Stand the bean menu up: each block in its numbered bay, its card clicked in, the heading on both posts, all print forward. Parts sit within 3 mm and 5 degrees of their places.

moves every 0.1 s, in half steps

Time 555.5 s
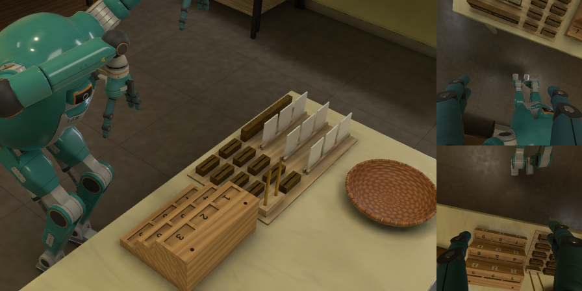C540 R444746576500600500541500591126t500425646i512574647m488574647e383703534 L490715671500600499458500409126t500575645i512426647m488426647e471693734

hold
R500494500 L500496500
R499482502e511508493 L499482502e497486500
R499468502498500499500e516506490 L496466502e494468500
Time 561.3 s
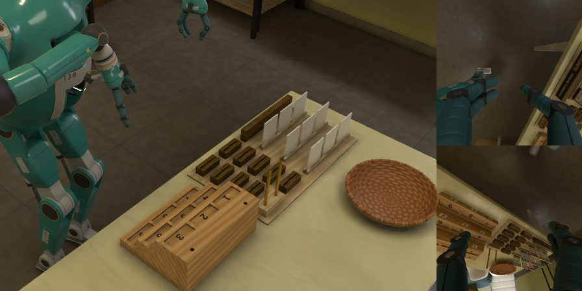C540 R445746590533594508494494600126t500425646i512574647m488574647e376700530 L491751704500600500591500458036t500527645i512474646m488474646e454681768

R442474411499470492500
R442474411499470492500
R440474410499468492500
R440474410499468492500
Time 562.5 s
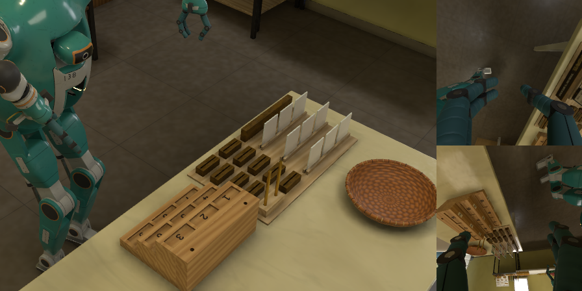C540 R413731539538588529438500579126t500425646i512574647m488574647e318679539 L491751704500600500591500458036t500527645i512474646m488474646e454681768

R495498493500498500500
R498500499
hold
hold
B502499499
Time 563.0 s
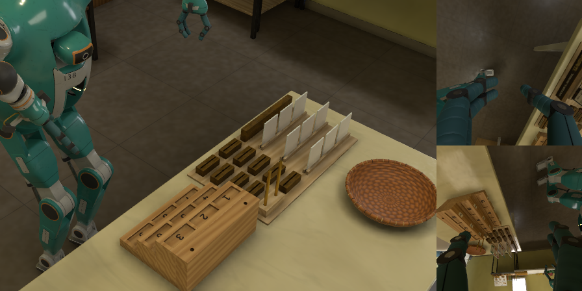C540 R412731537538588530437501578126t500425646i512574647m488574647e317679539 L491751705500600500591500458036t500527645i512474646m488474646e454681768

B510496495
R501500498 B520492490
B531488486
B540484482
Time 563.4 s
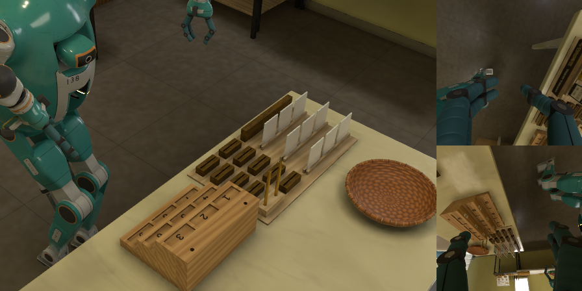C540 R414731531539588529439501579126t500425646i512574647m488574647e320679535 L497751696500600500590500456037t500527645i512474646m488474646e462681760

B548480477
B554477474
B558475472
B561474471
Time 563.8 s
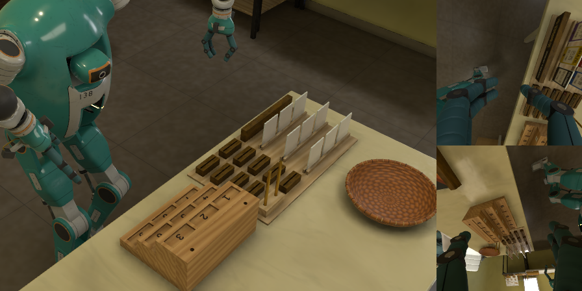C540 R420731509541588526445501583126t500425646i512574647m488574647e327679520 L516751668500600500586500449037t500527645i512474646m488474646e485681735

B562474470
B561475470
B558476472
B553478475
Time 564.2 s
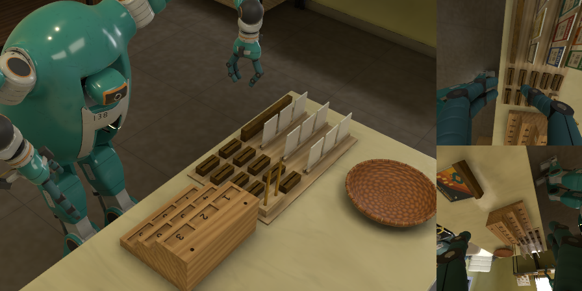C540 R426731483543588522452501588126t500425646i512574647m488574647e333679503 L535751633500600500581500442037t500527645i512474646m488474646e509681703

B546480478
B538484481
B530488485
B520492491
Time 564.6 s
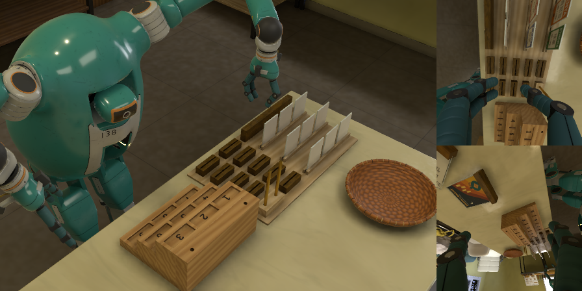C540 R427731466544588520458500591126t500425646i512574647m488574647e336679492 L545751609500600501578500437037t500527645i512474646m488474646e524681680

B509497496
hold
hold
hold
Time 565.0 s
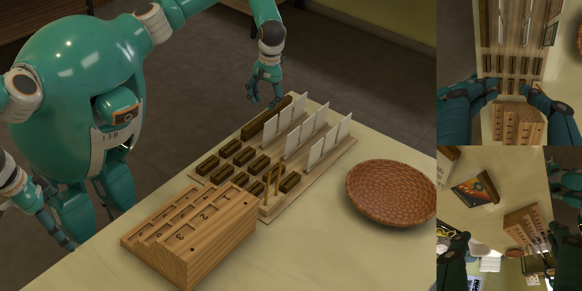C540 R427731465544588520458501591126t500425646i512574647m488574647e337679490 L546751607500600500577500437037t500527645i512474646m488474646e526681678

hold
hold
hold
hold
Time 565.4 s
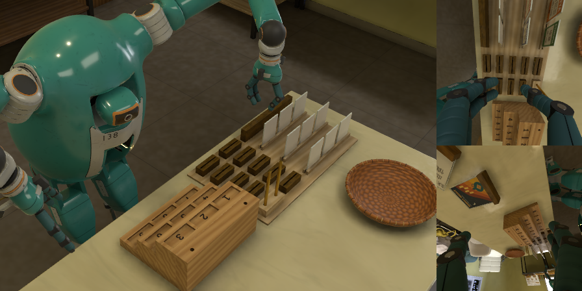C540 R428731464544588520458501591126t500425646i512574647m488574647e337679490 L546751607500600500577500437037t500527645i512474646m488474646e526681678

hold
hold
L509510492
L519524484
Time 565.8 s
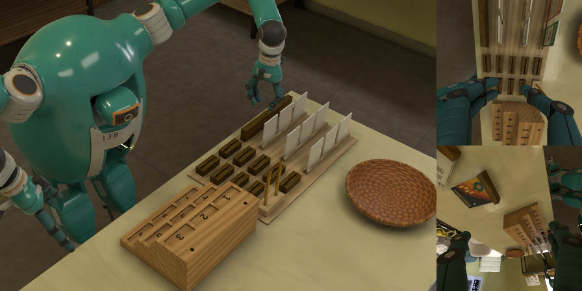C540 R428731465544588520458501591126t500425646i512574647m488574647e337679490 L547751606500600500577500437037t500527645i512474646m488474646e526681677

L531546474
L540566466
L545578462
L547580461
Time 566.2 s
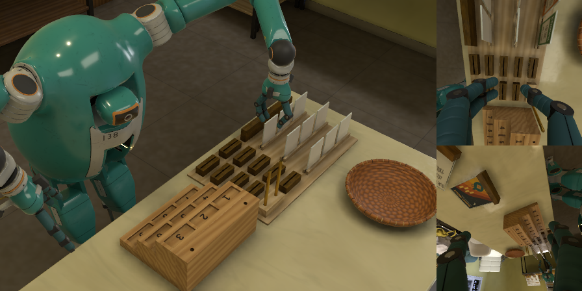C540 R428731464544588520458501591126t500425646i512574647m488574647e337679490 L555764599500600501577501437037t500527645i512474646m488474646e532684667

L545580462
L545582462e526530438
L545584462e525534434
L544582464
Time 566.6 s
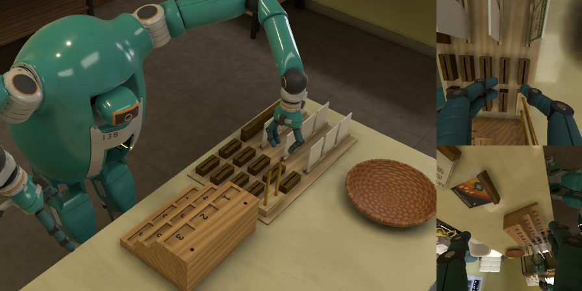C540 R428731465544588519458501591126t500425646i512574647m488574647e337679490 L565782591500600500577501436037t500527645i512474646m488474646e538691653

L536578470
L528568477
L516552487
L508536494
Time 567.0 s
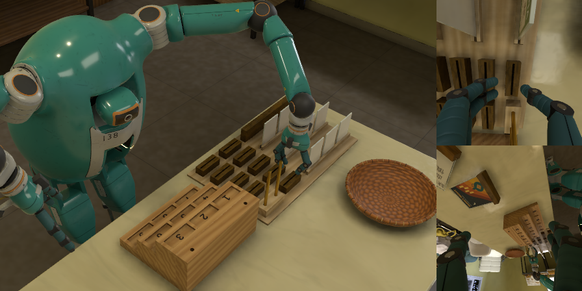C540 R428731465544588520458501591126t500425646i512574647m488574647e337679490 L571796586499600501577501437037t500527645i512474646m488474646e541700643

L504518498
L500506500
hold
hold
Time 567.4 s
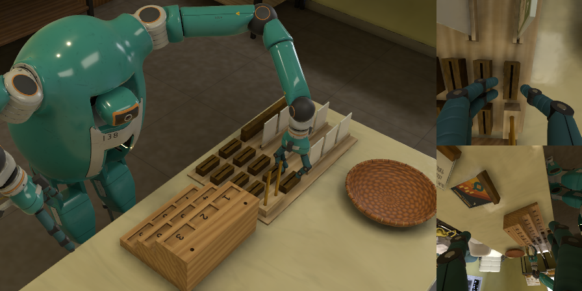C540 R428731465544588520458501591126t500425646i512574647m488574647e337679490 L571799586500600500577500436037t500527645i512474646m488474646e542701642

L500500500
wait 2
L503522497
L505540494498502499500
L502542494
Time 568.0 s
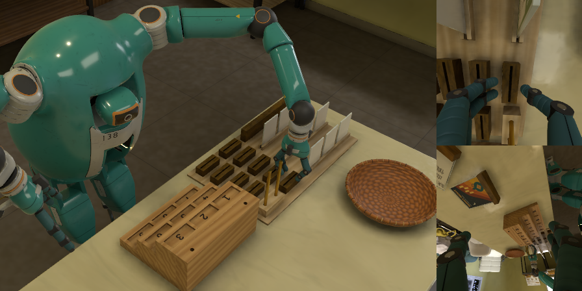C540 R428731465544588520458501591126t500425646i512574647m488574647e337679490 L571803585500600500577500436037t500527645i512474646m488474646e542704641

L500528497t500496500i500503500m500503500
L500518500t500495500i500504500m500504500
L502510501i500504500m500504500
Lt500495500i500504500m500504500
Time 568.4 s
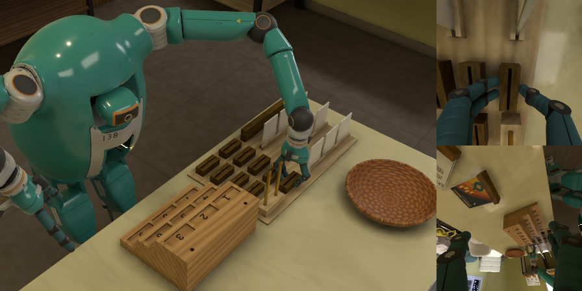C540 R428731465544588520458501591126t500425646i512574647m488574647e337679490 L572807585501600499577499436031t500524645i512476646m488476646e542707640

Lt500499500i500500501m500500501
Lt500494498i500504499m500504499
Lt500488495i500509497m500509497
L500500500t500484494i500513496m500513496
L500492500
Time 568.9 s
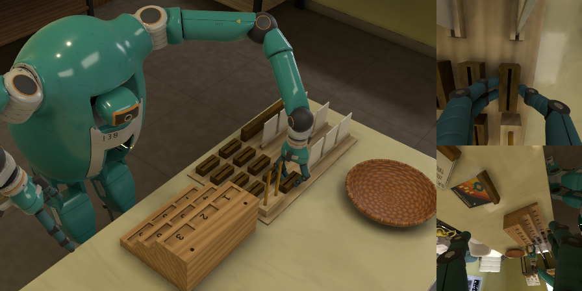C540 R428731465544588520458501591126t500425646i512574647m488574647e337679490 L572808585501600499577499436027t500521645i512477646m488477646e542707640

L496482499i500513496m500513496
L480462502
L461446503t500485495
L439438500498500499500e491446529
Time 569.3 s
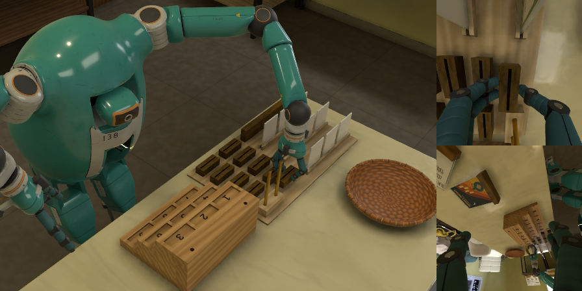C540 R428731465544588520458501591126t500425646i512574647m488574647e337679490 L567800585501600499577499436027t500521645i512478646m488478646e542701643

L420440498e489446528
L411440490498500499500e489452522
L411446481e492462509
L415444467498500499500e492464493
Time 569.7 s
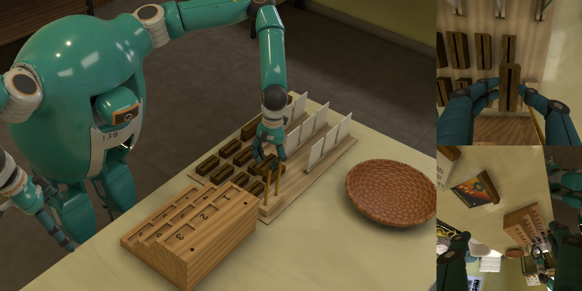C540 R428731464544588520458501591126t500425646i512574647m488574647e337679490 L550788583503600498577497436027t500521645i512478646m488478646e539691648

L419448457498500499500e495472478
L424448441e497474461
L428456433498500499500e497476442
L433458424497500497500e493474431
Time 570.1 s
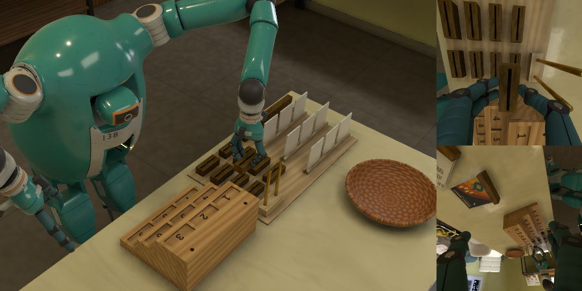C540 R428731465544588520458501591126t500425646i512574647m488574647e337679490 L533777571504600497577495436027t500521645i512478646m488478646e538685640

L437464420e491480424
L440472417498500499500e488486416
L441478412497500497500e483490412
L442486411e477496410
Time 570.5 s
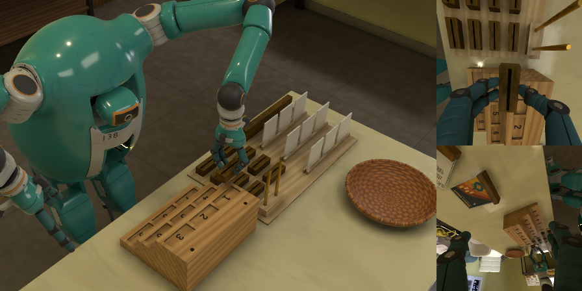C540 R428731465544588520458501591126t500425646i512574647m488574647e337679490 L520771554506600495577492436027t500521645i512478646m488478646e536682622

L442492411497500497500e473500408
L443500409497500497500e466504408
L443504409497500497500
L443500407
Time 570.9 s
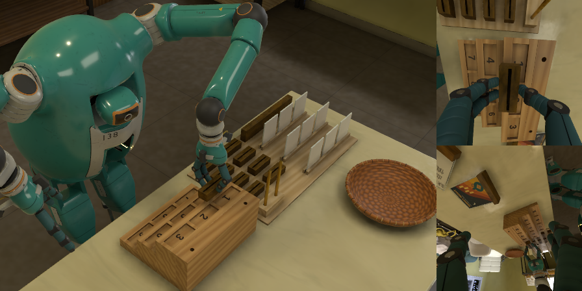C540 R428731464544588519458501591126t500425646i512574647m488574647e337679490 L508770534508599494576490436027t500521645i512478646m488478646e529682602

L442506411497500497500
L443504409
L446500409497500497500
L448502416497500497500
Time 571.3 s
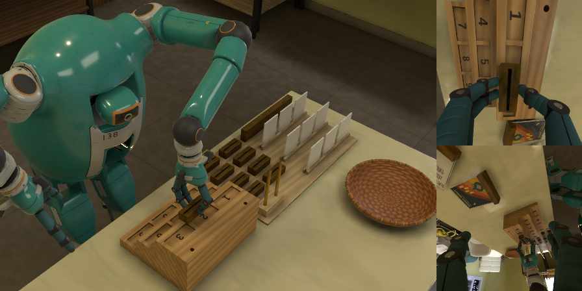C540 R428731465544588520458501591126t500425646i512574647m488574647e337679490 L495771514509599493576488437027t500521645i512478646m488478646e517687584

L455504427
L469512450496500499500
L484518473
L493514489
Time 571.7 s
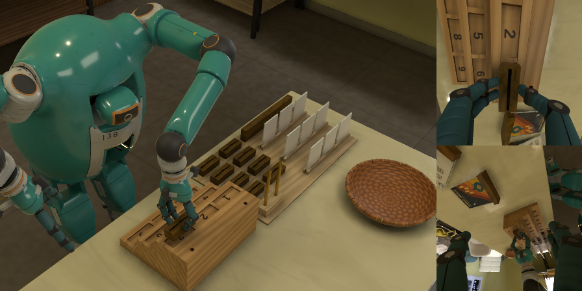C540 R428731464544588520458501591126t500425646i512574647m488574647e337679490 L488773503510599491576486437027t500521645i512478646m488478646e509692574

hold
hold
hold
hold
L500506500
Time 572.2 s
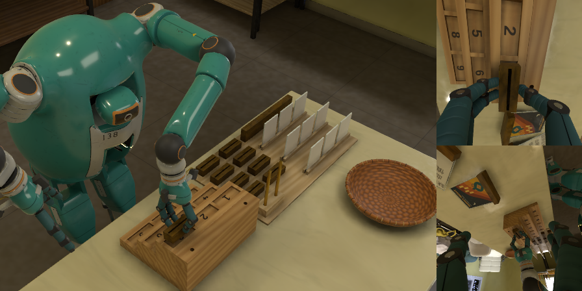C540 R428731465544588520458501591126t500425646i512574647m488574647e337679490 L488774503510599491576486437027t500521645i512478646m488478646e508692574

L502514501498500499500
L502518501
L500516500
L500512500
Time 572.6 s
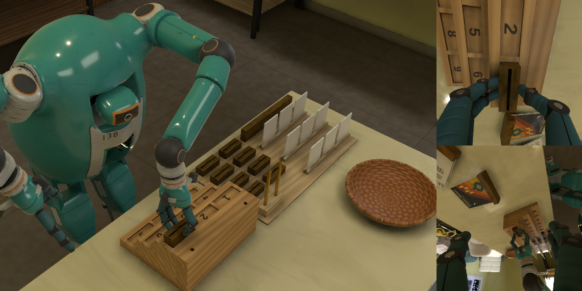C540 R428731465544588520458501591126t500425646i512574647m488574647e337679490 L488777503511599490576485437027t500521645i512478646m488478646e508694574

L500508500
hold
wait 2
Lt500493498i500507498m500507498
L500498500t500501500i500501500m500501500
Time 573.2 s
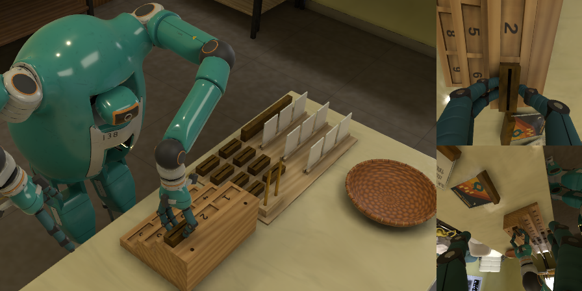C540 R428731465544588520458501591126t500425646i512574647m488574647e337679490 L488778503511599490576485437027t500522645i512478646m488478646e508694574

Lt500501500i500498500m500498500
Lt500502500i500497500m500497500
Lt500502500i500497500m500497500
hold
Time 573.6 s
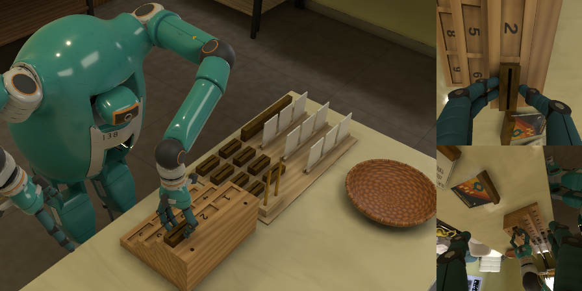C540 R428731465544588520458501591126t500425646i512574647m488574647e337679490 L488778503511599490576485437032t500524645i512475646m488475646e508694574

hold
hold
L499496502t500501500
L499492502
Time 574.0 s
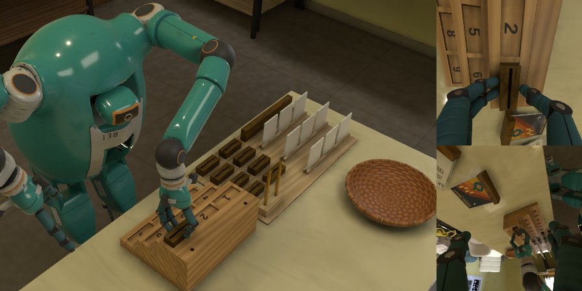C540 R428731465544588520458501591126t500425646i512574647m488574647e337679490 L488777503511599490576485437034t500526645i512474647m488474647e508694574

L499488502t500501500
L499484502t500501500
L497478503t500501500
L498472506
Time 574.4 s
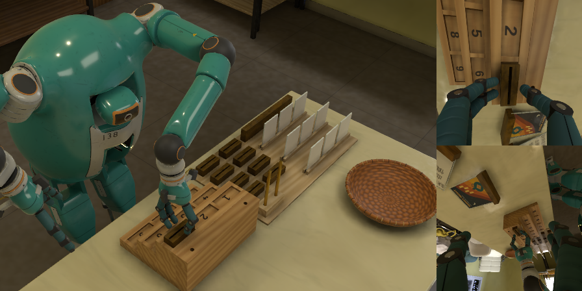C540 R428731465544588520458501591126t500425646i512574647m488574647e337679490 L488774503511599490576485437036t500527645i512474647m488474647e509692574

L503478521502500501500
L510488543
L520500569503500503500
L521508589505500504500e550474556
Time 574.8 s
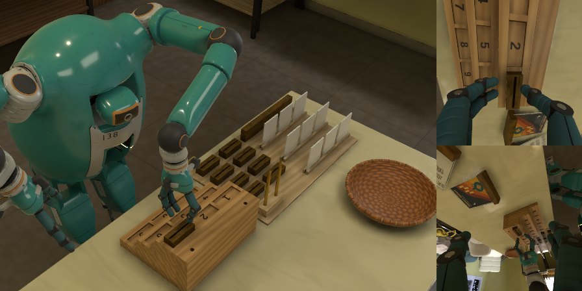C540 R428731464544588520458501591126t500425646i512574647m488574647e337679490 L490771512510599491576486437036t500527645i512474647m488474647e514687581

L520516599505500504500e550476561
L520516599505500504500
L523518599505500504500
L527524597505500504500
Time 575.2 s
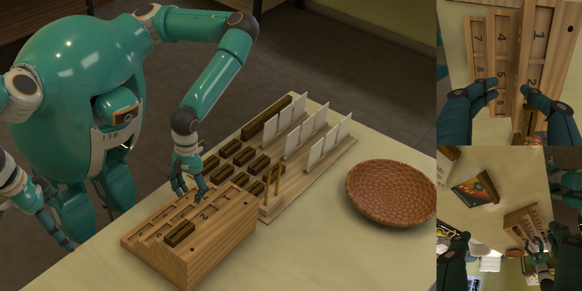C540 R428731465544588520458501591126t500425646i512574647m488574647e337679490 L494774533507600493576490436036t500527645i512474647m488474647e525683595

L533530594503500505500
L537534592505500504500
L540538589505500504500e532508570
L539540586505500504500
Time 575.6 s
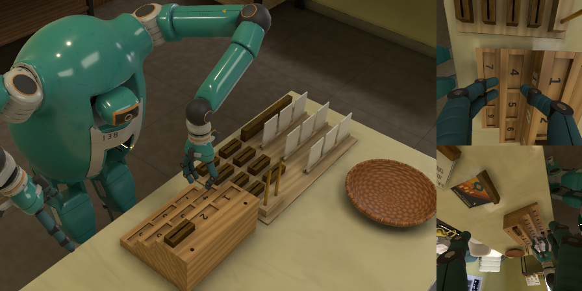C540 R428731465544588520458501591126t500425646i512574647m488574647e337679490 L502782553504600496577494436036t500527645i512474647m488474647e533685610

L534540590
L529540593503500503500
L522536595503500503500
L512534600503500503500e514510575
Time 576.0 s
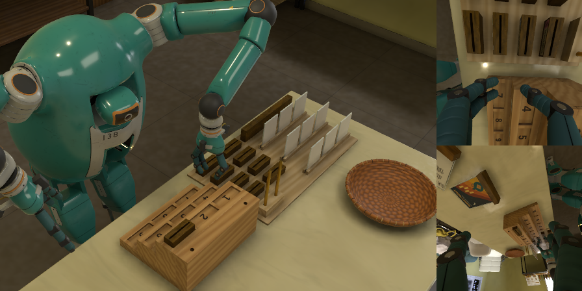C540 R428731465544588520458501591126t500425646i512574647m488574647e337679490 L508790573502600498577497436036t500527645i512474647m488474647e539689627

L502530599503500503500e510508574
L496528597e506512576
L494528587502500501500e501516569
L493530576e500518558
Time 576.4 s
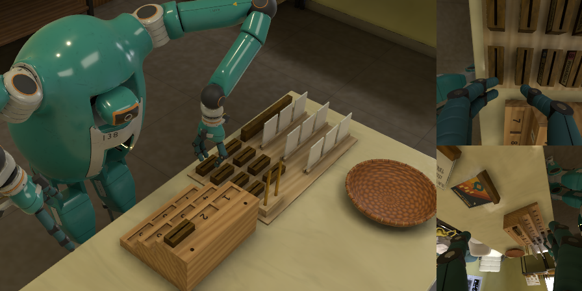C540 R428731465544588519458501591126t500425646i512574647m488574647e337679490 L508796593501600499577498436036t500527645i512474647m488474647e540691643

L494530553502500501500
L497526529
L498514511
hold
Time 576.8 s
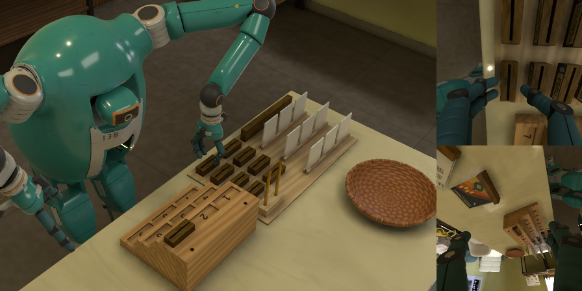C540 R428731465544588520458501591126t500425646i512574647m488574647e337679490 L507802601500600499577499436036t500527645i512474647m488474647e540695648

hold
hold
hold
L501512498
L500522500502502501500
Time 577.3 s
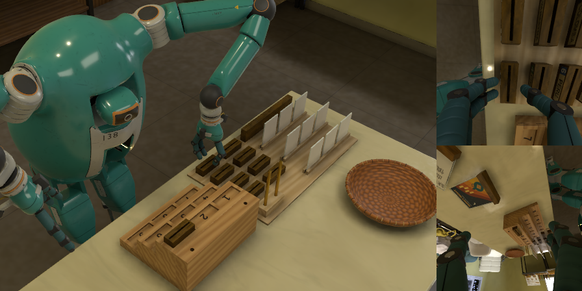C540 R428731465544588520458501591126t500425646i512574647m488574647e337679490 L507803601500600499577499436036t500527645i512474647m488474647e540696648

L499526502
L500524500t500496500i500504500m500504500
L500518500t500495500i500505500m500505500
L500510500t500495500
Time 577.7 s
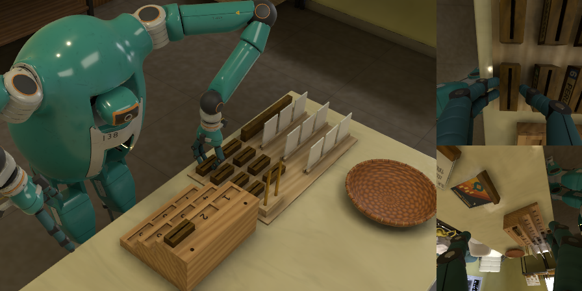C540 R428731465544588520458501591126t500425646i512574647m488574647e337679490 L507808601500600500576500435030t500524646i512477647m488477647e541699646

Lt500495500i500505500m500505500
Lt500497499i500502499m500502499
L500502500t500491497i500507498m500507498
Lt500485494i500511496m500511496
L500500500t500484494i500513496m500513496
L500492500t500484494
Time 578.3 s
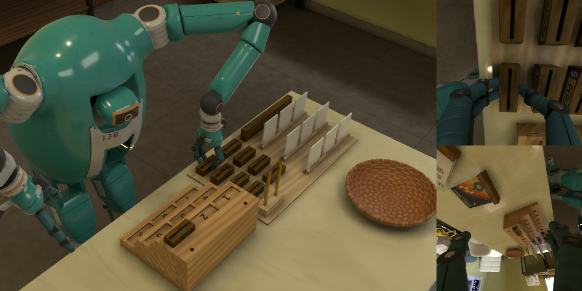C540 R428731465544588520458501591126t500425646i512574647m488574647e337679490 L507808601500600500576500435027t500522645i512478646m488478646e541700646

L500482497i500513496e497482497
L501466480
L503452460500500497500
L502444436
